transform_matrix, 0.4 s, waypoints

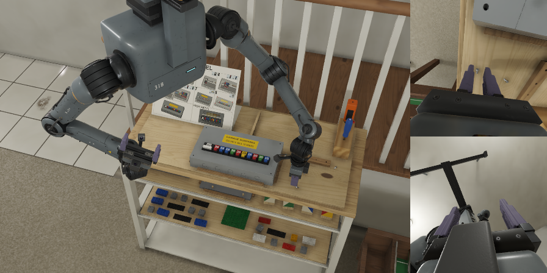R 240 -246 580, 38 0 92, 73 61 -30, 94. L 386 358 57, 0 0 -100, -54 84 0, 24. Base. Camera 1145 -676 1625, -56 41 -72, 62 78 -3
right matrix: 0.569 0.727 0.384 0.240 -0.789 0.615 0.004 -0.246 -0.233 -0.305 0.923 0.580; gripper: 0.094
left matrix: -0.840 -0.542 -0.003 0.386 -0.542 0.840 -0.001 0.358 0.003 0.001 -1.000 0.057; gripper: 0.024
base: 0.000 0.000 0.000

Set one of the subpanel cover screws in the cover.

left matrix: -0.827 -0.562 -0.003 0.386 -0.562 0.827 0.000 0.358 0.003 0.002 -1.000 0.024
